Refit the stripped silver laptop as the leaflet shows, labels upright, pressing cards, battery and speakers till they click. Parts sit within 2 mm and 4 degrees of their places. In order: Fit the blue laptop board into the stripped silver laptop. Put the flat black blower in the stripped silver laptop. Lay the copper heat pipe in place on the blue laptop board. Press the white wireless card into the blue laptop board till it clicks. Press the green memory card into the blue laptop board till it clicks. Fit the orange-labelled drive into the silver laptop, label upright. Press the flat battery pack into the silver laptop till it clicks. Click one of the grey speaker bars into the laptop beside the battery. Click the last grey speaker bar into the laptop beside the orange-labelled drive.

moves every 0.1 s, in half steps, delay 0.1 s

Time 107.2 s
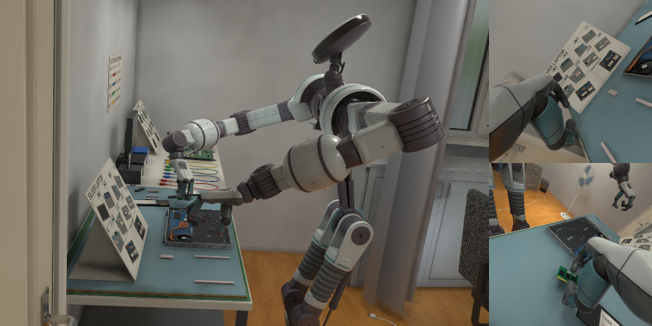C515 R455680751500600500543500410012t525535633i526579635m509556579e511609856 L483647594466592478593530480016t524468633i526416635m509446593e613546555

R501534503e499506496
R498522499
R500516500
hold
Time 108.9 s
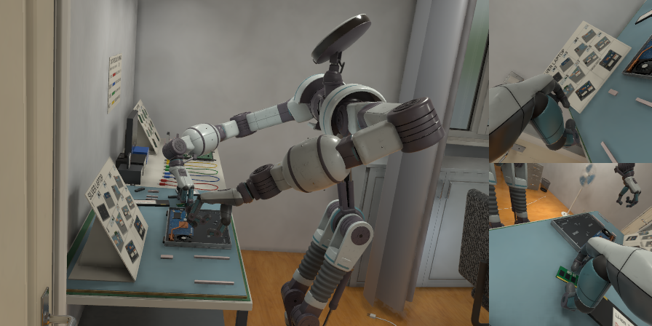C515 R455687752500600500543500410019t524530633i526583635m509556580e512611856 L483648594466592478593530480016t524468633i526416635m509446593e613546555

Ri500502500m500500507
R500496500m500499506
R500490500m500499505
R500482500
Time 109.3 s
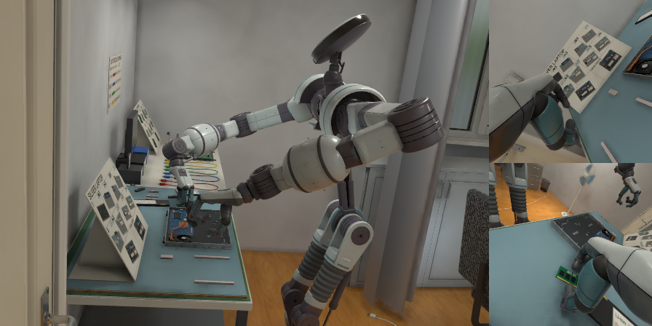C515 R455687752500600500543500410022t524529633i525588635m509555590e512611856 L483648594466592478593530480016t524468633i526416635m509446593e613546555

R498474499
R489462494
R477454487
R468458482
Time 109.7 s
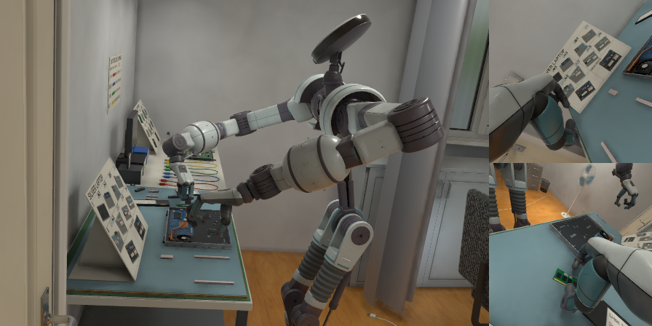C515 R455682752500600500543500410022t524529633i525588635m509554592e511609856 L483648594466592478593530480016t524468633i526416635m509446593e613546555

R466470483
R471482485
R482490491
R491494497
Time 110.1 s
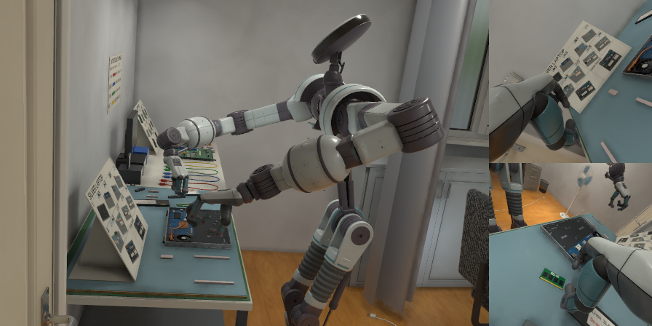C515 R448675749500600500543500410022t524529633i525588635m509554592e507608852 L483648594466592478593530480016t524468633i526416635m509446593e613546555

hold
hold
hold
R502500501499504502500t500499500
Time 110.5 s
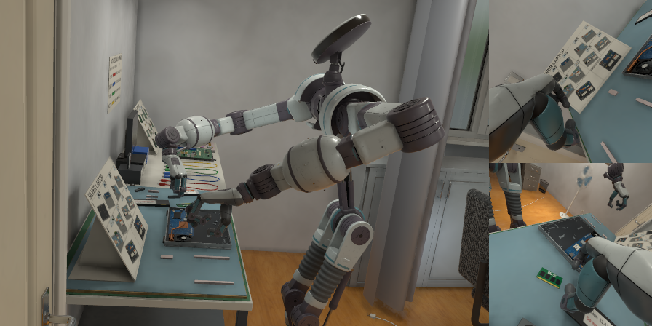C515 R447674748500600500543500410022t524529633i525588635m509554592e506608852 L483648594466592478593530480016t524468633i526416635m509446593e613546555

R504498501499512502500
R509494503499524504500e521488531
R511490506499534504500e530484541
R514490507497546508500e543482552
